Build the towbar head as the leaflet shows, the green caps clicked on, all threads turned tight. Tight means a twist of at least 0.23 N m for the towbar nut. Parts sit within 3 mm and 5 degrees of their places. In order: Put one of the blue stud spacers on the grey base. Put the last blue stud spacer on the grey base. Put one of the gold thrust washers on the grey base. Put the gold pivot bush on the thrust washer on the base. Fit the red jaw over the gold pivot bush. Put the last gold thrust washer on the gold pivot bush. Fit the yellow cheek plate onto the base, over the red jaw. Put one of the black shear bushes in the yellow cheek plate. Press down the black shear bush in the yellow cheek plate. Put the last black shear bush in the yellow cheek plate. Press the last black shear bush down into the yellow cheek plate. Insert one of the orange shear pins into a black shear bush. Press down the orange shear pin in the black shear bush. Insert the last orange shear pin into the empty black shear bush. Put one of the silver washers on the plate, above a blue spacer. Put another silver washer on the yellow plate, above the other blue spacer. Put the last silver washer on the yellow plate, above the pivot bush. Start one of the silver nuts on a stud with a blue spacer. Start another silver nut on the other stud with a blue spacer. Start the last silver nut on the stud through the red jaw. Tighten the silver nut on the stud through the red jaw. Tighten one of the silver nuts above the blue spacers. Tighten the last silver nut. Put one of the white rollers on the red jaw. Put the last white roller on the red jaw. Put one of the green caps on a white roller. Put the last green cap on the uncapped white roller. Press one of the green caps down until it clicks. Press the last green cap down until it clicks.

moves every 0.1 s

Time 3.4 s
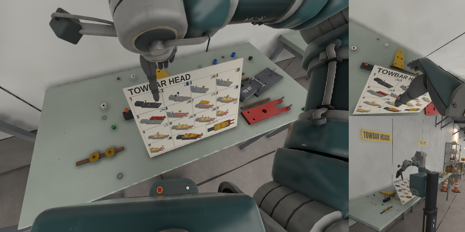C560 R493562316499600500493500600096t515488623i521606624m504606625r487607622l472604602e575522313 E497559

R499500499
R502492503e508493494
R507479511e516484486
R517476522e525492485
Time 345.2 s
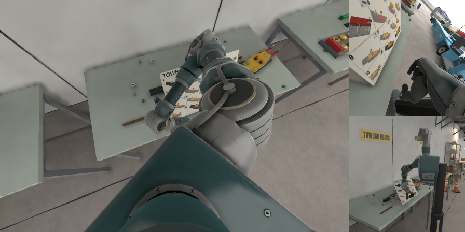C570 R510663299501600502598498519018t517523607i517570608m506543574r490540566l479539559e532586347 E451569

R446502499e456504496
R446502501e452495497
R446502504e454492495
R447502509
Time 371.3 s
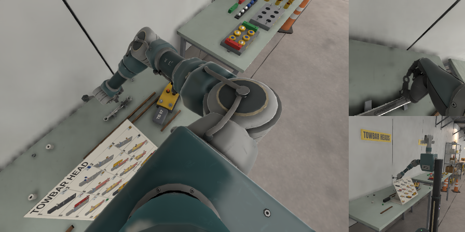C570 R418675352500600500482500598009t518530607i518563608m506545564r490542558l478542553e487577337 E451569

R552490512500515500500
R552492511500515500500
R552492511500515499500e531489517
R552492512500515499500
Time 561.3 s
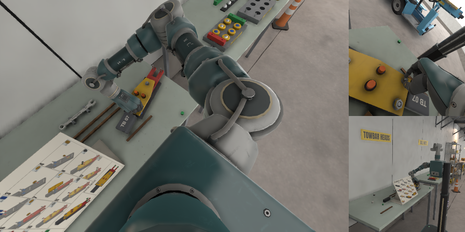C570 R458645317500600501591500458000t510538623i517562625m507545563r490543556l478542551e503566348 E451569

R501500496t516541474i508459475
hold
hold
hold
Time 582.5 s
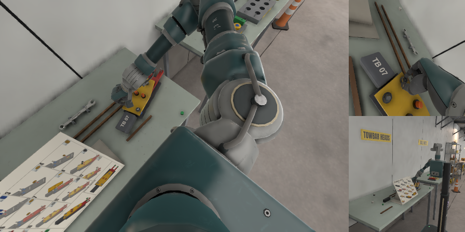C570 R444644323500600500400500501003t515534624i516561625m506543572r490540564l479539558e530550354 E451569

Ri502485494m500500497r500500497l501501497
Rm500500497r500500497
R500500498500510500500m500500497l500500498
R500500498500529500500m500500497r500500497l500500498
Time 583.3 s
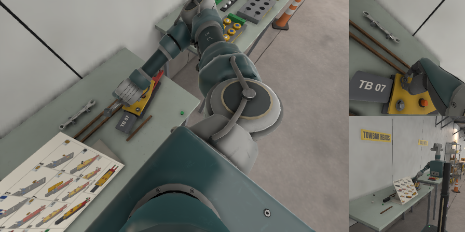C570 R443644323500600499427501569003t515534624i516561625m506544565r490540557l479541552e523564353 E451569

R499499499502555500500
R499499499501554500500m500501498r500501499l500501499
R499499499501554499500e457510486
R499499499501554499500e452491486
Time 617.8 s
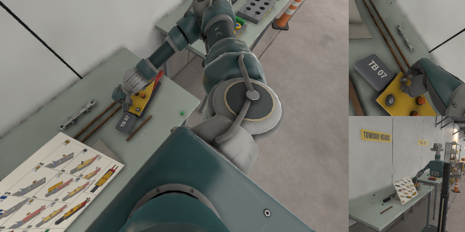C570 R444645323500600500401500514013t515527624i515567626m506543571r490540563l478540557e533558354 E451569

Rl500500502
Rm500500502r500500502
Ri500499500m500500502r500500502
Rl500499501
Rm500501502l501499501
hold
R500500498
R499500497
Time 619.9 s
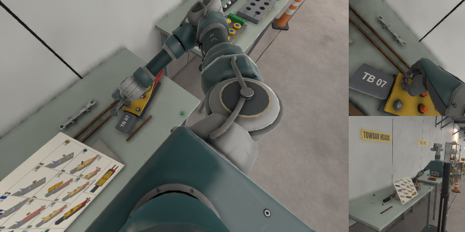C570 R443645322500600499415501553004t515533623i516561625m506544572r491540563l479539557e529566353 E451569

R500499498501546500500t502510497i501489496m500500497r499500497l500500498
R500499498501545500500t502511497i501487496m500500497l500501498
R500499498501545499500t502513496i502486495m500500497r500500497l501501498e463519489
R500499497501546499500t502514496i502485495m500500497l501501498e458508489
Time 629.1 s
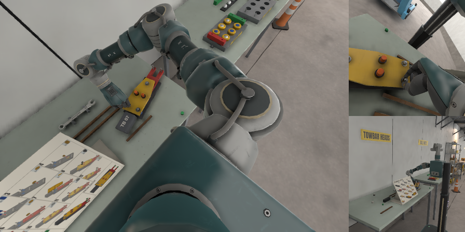C570 R444645323500600500569500428002t514535623i517560625m507545563r490543556l478542551e497567345 E451569

R500501497500504501500t515542474
R500501497500507500500
R500501497500507500500
R500501497500506501500
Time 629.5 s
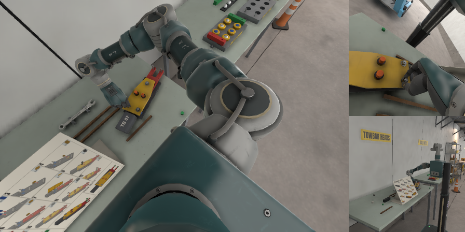C570 R444645323502600501564499423000t521538622i517559624m507545563r490543556l478542551e498567346 E451569

R498500496499504502500t507538477i510460475
R493498503501503502500t492509496i507468478
Rt491503501i507472480
Rt491504499i506473481
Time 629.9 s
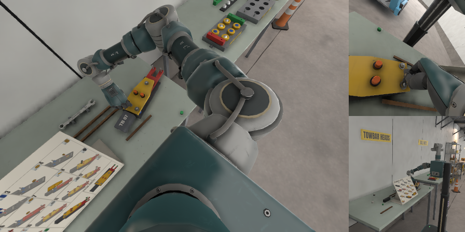C569 R444645322501600500561499421000t530567608i518546620m507545563r490543556l478542551e498568347 E451569

Rt491504498
hold
hold
Rt490501501i505475483m500501499r500501498l500500499
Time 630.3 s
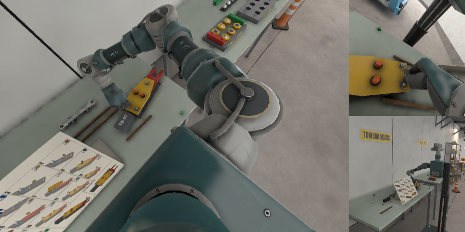C569 R444645323501600500561499421000t530567608i518546620m507545563r490543556l478542551e498568347 E451569

Rt490495505i503482488m500501497l500501498
Rt489488509i501488493r500501498
Rt489482512i499496497r500501498l500501498
Rt488476514i496503500m500501498r500501498
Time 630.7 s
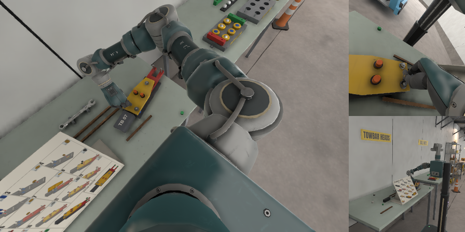C570 R444645323501600500561499420000t529562612i518548621m507546560r490544554l477543548e499568347 E451569

R498500502t487471515i495509502m500501500r500501499l501500500
Rt490476511m500499503r500499502l501498503
Rt491480508i496507502m500498506r500499504l501498504
Rt494486504i497503501m500498506r500498505l501498504
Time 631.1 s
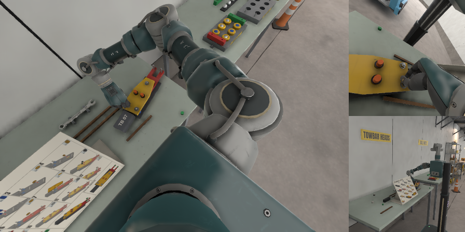C570 R444645323501600500561499420000t526547622i516557624m507545563r490543556l478541551e499568347 E451569

Rt493486503i498502500l501499503
Rt492483503i498506501m499499505r500499504l500499503
Rt491480503i498510501r500499503l501497504
Rt491480503i498510501m499500508r500497504l500499506
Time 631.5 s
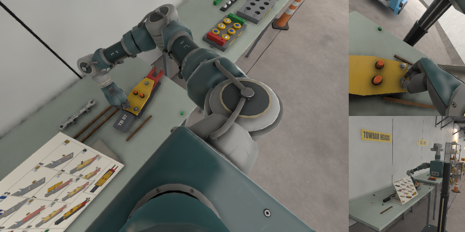C570 R444645323501600500561499420000t524541621i515564625m506543569r490541561l479539555e499568347 E451569

Rt489479503r500498504
Rt487478503
Rt485479503r500500502
Rt484478502
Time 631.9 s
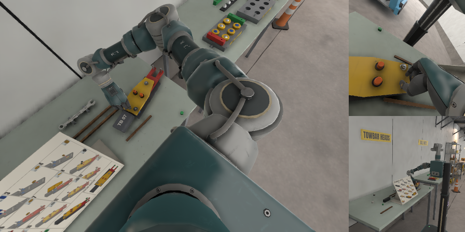C570 R444645323501600500560499420007t523534622i514569625m506544574r490539565l478540559e499568347 E451569

Rt482477502r500501501
Rt481477502r500501501
R494499500t480476501i500499500
R494497500t479475501
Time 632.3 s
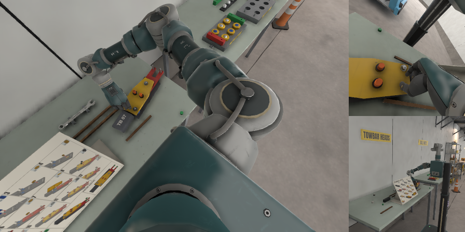C570 R444645323502600500560499420010t520531623i515569625m506544574r490540566l478540559e498568347 E451569

R493495500t479475500
R494493499t481482498
R500493499t505507501
R503492499t513516501
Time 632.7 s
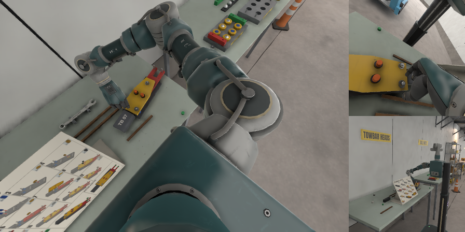C570 R444642323500600500561500421029t504512624i515569625m506544574r490540566l478540559e500566347 E451569

R503494499t514517501
R501496499
R499498499
hold
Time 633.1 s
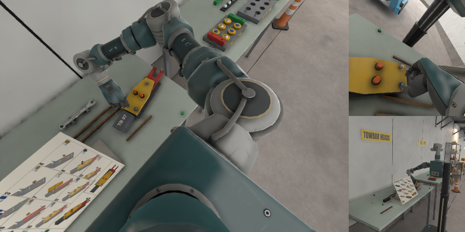C570 R443641323500600500561500421016t514525624i515569625m506544574r490540566l478540559e500565347 E451569

hold
hold
hold
R498500500500493500500t501501500i500498500
R495500501500486500500t501504499i500497499
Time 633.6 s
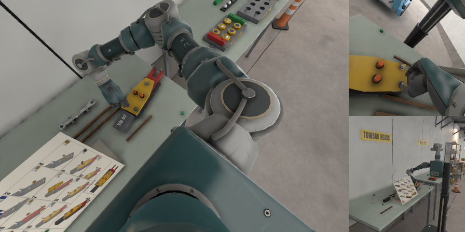C570 R443641323500600500566500425015t515526624i515568625m506544574r490540566l478540559e499565347 E451569

R494502501500482500500t500501500i499499500
R495504501500482500500t500504499i500497499
R497506501500482500500t501509498i501491498m500500497r500500498l501500498
R499506499500483500500t500499500i499500500m501500500r500500501l501499500
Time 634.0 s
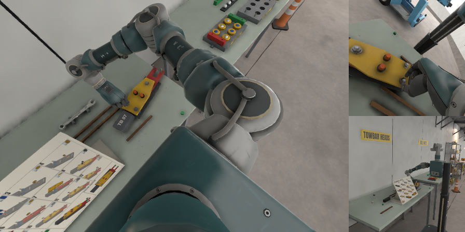C570 R441643325500600500583500445006t516532623i515563624m506544572r490540565l479540558e493566344 E451569

R501506498500487500500t500501500i500499500r499500500
R501504499500493500500t499494501i498505501m500500502r500500501
R500502499500497500500i499502501
Rt500497501
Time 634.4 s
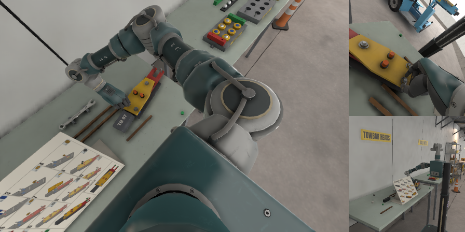C570 R441645325500600499588500453013t515527624i515567625m506543574r490540566l479539559e491567343 E451569

R500500498
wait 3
R500501499t500506500i500495500
hold
R501501499t500506500i500494500
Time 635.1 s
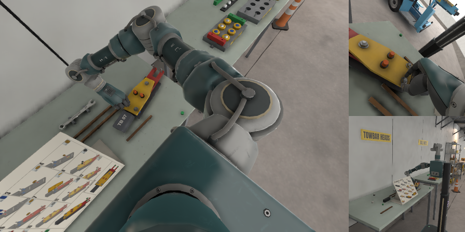C570 R441645325500600500588500453007t515531625i515564626m506543574r490540566l479539559e491567342 E451569

Rt500505500i500494499
Rt500500499i500493499
R500501499t500502499i500497499
Rt501508498i501492498m500500499
R500501499500501500500t501510498i502491497m500500497r500500498l500501498
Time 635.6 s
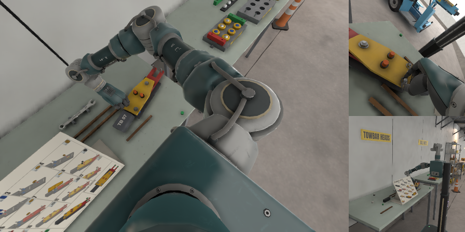C570 R441645325500600500588500453005t515533624i515561626m506544574r490540566l479539559e491567343 E451569

Rr500500497l500500497
Rt501508498m500500497
Rt501509498i501490497m500500497r500500497l500500498
Rt501510497i501489496m500500497l500501498
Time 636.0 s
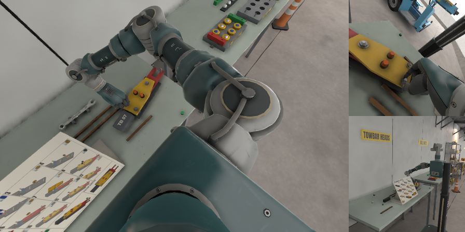C570 R441645325500600499588500452004t515534624i516561625m506544570r490540562l479539556e491567343 E451569

Rt501511497i501488496m500500497r500501498
Rt501512496i502487496m500500499
R500500498t501513496i502486496
Rt502514495i503484495
R500500498501501500500t502515495i503483494
R500500499501504500500t502516494i503482493
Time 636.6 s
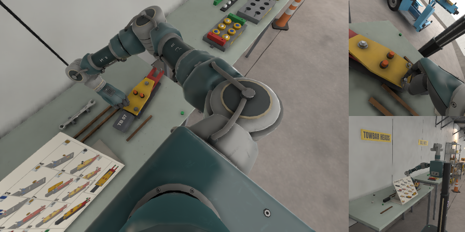C570 R441645324500600500587500451003t515534624i516561626m506544568r491541561l479540555e491567343 E451569

R500500499500507500500
R500500499500509500500t502518493i503481492
R500500499500509500500t503520493i504480492
R500500499500509500500
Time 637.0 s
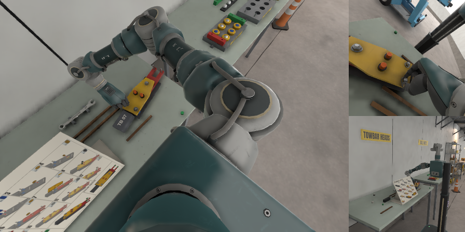C570 R441645325500600500581500441003t514534624i517560625m506544568r491541561l479540555e492567343 E451569

R500500499500509500500t504522492i503478491
R501500499500508500500i502477490m500500499r499501499
R500500498500507500500t506524491i504476490
R500500498501505500500t508525490i505475489l500501499
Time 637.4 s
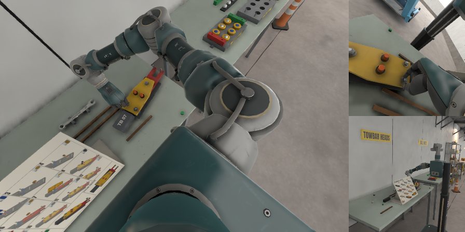C570 R441645325500600500574499432002t513534624i518560625m506544567r490542560l478540555e494568344 E451569

R500500499501503500500
Rt508527488i504474488r500500499
Rt509528488i505473488m500500499
Rt509529487i505472487
Rt509530486i505471486
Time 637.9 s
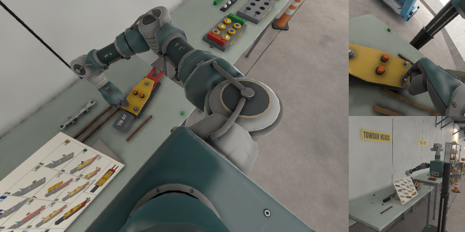C570 R441645325500600500573500431002t513535624i517560625m507544567r490542559l478541554e494568344 E451569

Rt509531486i505470485l501500499
R501501499
R501501499500501500500t510533484i506468483m500501499r500501499
R500501498500503500500
R500501498500506500500t511535483i507467483
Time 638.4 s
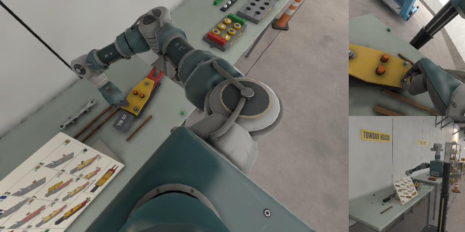C570 R441645325501600500572499430002t512535624i516560625m507545566r490542559l479541553e495568344 E451569

R500501498500507501500t511536481i507467482m500500499r500500499
R500501498500507501500t512537480i507466481l500500499
R500501498500507500500
R500501498501506500500t513538479i507464480
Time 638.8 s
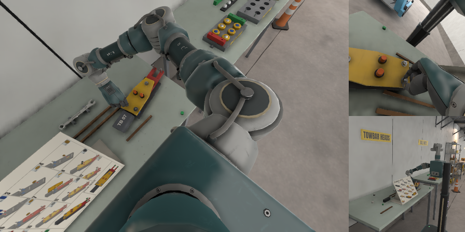C570 R441645325500600500565500424002t511535624i517559625m507545565r490542558l478541552e497568345 E451569

R500501498501505500500t514539478i508464479m500500499r500501499
Rt514540477i507463478
Rt515541476i508462477l500501499
hold
Rt516542475i509461476m500500499
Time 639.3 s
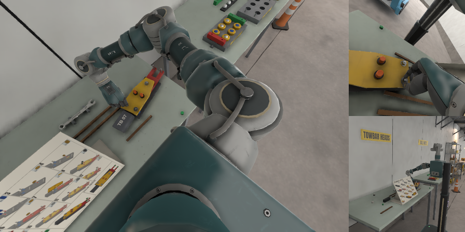C570 R441645325500600500562500421002t511535623i517559625m507545564r490543557l478542551e497568345 E451569

Rt516543473i509460475r500500499
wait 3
Rt517544473
hold
Rt518546469i511457471
Rt517548467i511455469
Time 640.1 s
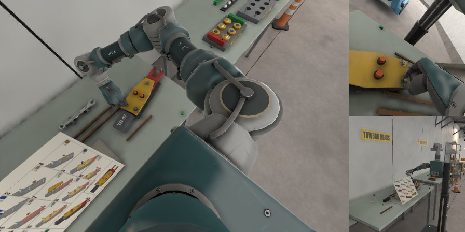C570 R441645325500600500562500421001t511536623i516560625m507545563r490543556l478542551e497568345 E451569

Rt518549465
R500501497500502500500i512455468
R500501497500503500500
R500501497500503500500
R501500497500503500500
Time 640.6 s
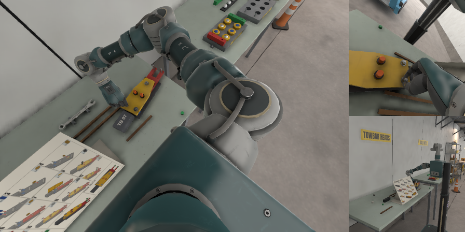C570 R441645325501600500560500420001t512537623i516561625m507545563r490543556l478542551e498568345 E451569

hold
hold
R501500497500503501500e500498501
R501500497500504501500
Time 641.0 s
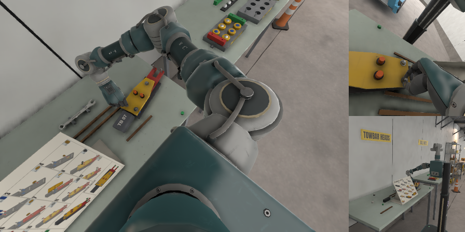C570 R441645325500600500558500419001t511537623i516561624m507545563r490543556l478542551e498568346 E451569

Rt519547466i512454470
R500500497500503500500
hold
hold
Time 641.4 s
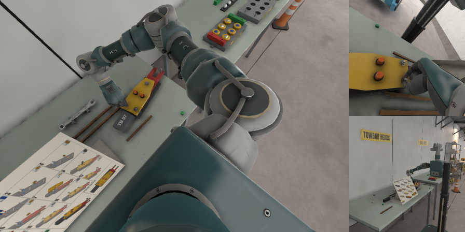C570 R441645325500600500556500417001t511537623i516561625m507545563r490543556l478542551e499568346 E451569

Rt516539478i507463480
Rt506514495i502486495
Rt500499500i500501500
Rt500499500i499502500
Rt501499500i500503500
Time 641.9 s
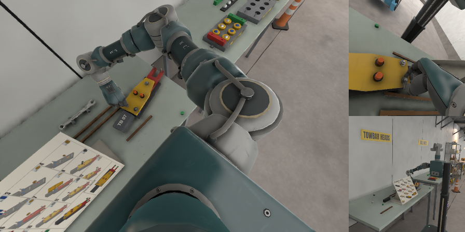C570 R441645325500600500555500417005t510534623i517563625m507545563r490543556l478542551e499568346 E451569

Rt501499500i500502500
Rt502494500i500506500m500500502r500499501l500499501
Rt503489500i499509500m500499506r500498504l500500503
Rt504489501m500498507r500499504l501498505
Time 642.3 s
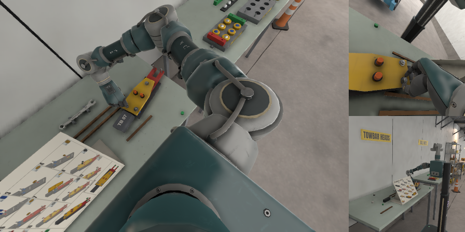C570 R441645325500600500555500416012t512529623i516568625m507544565r490542558l478541552e499568346 E451569

Rt504492501m500499507r500499507l500499503
Rt501499501i499502501m500500505l501498505
Rt500502500m500501504r500499505
Ri499502501r500500502
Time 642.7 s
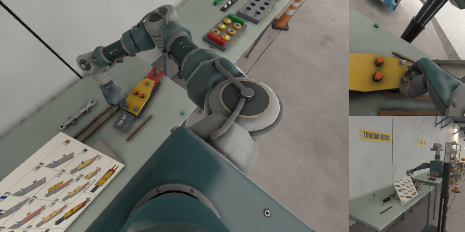C570 R441645325500600500555500416019t515523624i515572625m507543573r490540565l479539558e499568346 E451569

Rt500502500r500500501l500500502
Rl500500501
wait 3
R500499498
R501495498i499502500
R502482499
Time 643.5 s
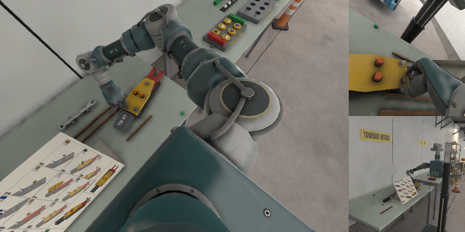C570 R441644324500600500555500416019t515525624i514574626m507544574r490540566l479539560e499567346 E451569

R504469502i500498500
R511459508i501496500
R519456514i501495500
R525458520
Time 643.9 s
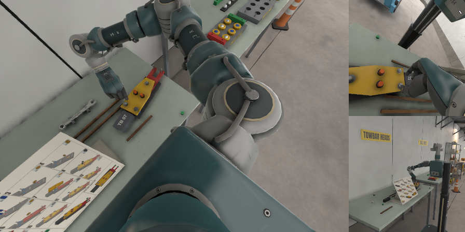C570 R447627329499600500555500416017t515525624i515570626m507544574r490540566l479539560e506560350 E451569

R529462523
R531465524
R532466525
R533468526
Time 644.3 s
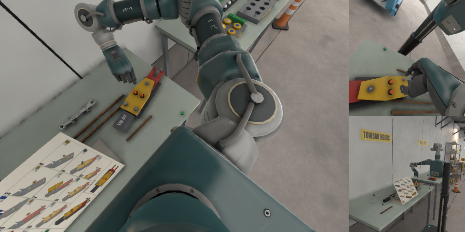C570 R460612340499600500555500416017t515525624i515569626m507544574r490540566l479539560e520552354 E451569

R532470525
R527475520
R520481514
R511489507
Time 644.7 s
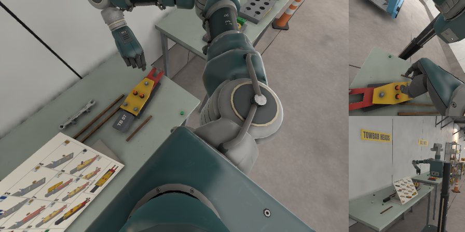C570 R470603348499600500555500416017t515525624i515569626m507544574r490540566l479539560e531548354 E451569

hold
hold
hold
hold
Rt500496501i500505501m499500504
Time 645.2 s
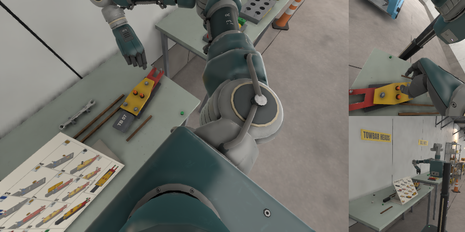C570 R471603349500600500555500416017t515525624i515569626m507544574r490540566l479539560e532548354 E451569

Rt500485502i502517502m498505523
Rt500473501i505528501m497528544
Rt500469498i505529498m500552545
Rt500477496i502520496m503555527
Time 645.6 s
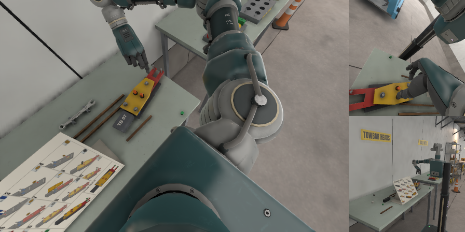C570 R471603349500600500555500416067t515500626i520597627m505567618r490540566l479539560e532548354 E451569

Rt500488497i504509497m501535507
Rm501517500
hold
Ri501501500m500504500
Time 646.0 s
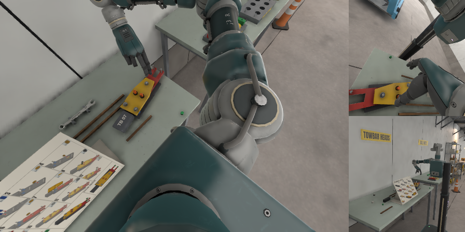C570 R470603349500600500555500416096t515488623i523605624m506605625r490540566l479539560e532548354 E451569

Re498496500
R500495499e499492500
R500487499e500487500
R501479498e500481500
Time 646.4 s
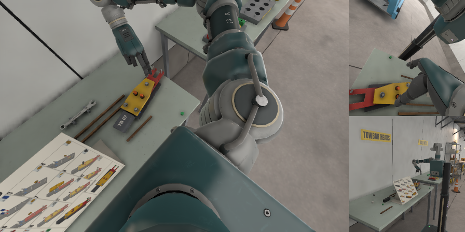C570 R470603349500600500555500417096t515488623i524606624m506606625r490540566l479539560e532547354 E451569

R501474498e500479500
R500474498e500480500
R500476498e500479500
R500479498e499479500
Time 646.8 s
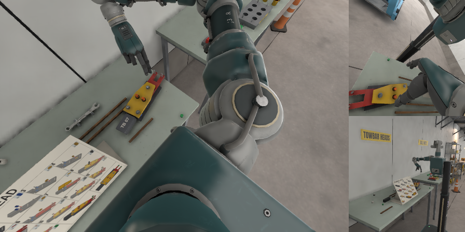C570 R471601349500600500555500416096t515488623i524606624m506606625r490540566l479539560e532546354 E451569

R500481498e499481500
R500483499e499483500
R500484499e500484500
R500485498e499484501
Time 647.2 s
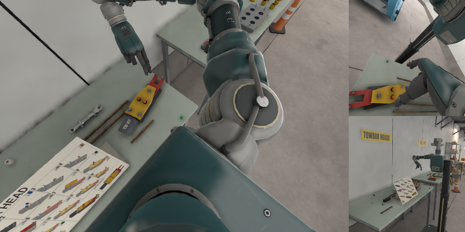C570 R471601349500600500555500417096t515488623i524606624m506606625r490540566l479539560e532546354 E451569

R500489498e500486500
hold
hold
hold
